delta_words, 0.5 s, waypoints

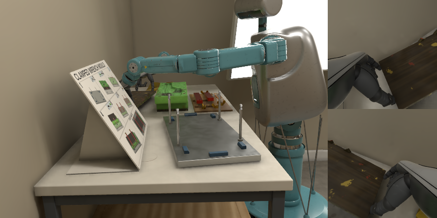R -127 291 1677, -7 94 -32, -98 0 22, 53, tips 9 1 124, 12 94 125, 6 44 74. L -201 284 1275, 5 95 32, 99 0 -17, 53, tips 10 -1 124, 12 -94 125, 6 -44 74. Base. Camera 1136, -1 24 97, 100 5 0

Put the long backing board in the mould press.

R right 36 up 75 near 55 tipnear 1 ccw 4 close 3t519502501i506497501m501500500 L right 63 up 71 near 41 tipaway 1 ccw 3 close 1t513500500i506502501m500500500 B500500500
